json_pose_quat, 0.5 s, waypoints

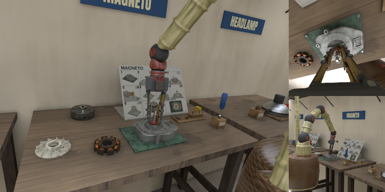R 408 395 88, -18 -2 -98, 8 -100 0, 29. Base. Camera -292 526 405, 95 -10 -30, -8 -99 10
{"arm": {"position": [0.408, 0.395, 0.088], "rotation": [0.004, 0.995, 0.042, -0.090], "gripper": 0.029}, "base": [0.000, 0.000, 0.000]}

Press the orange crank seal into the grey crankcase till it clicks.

{"arm": {"position": [0.408, 0.395, 0.085], "gripper": 0.044}}
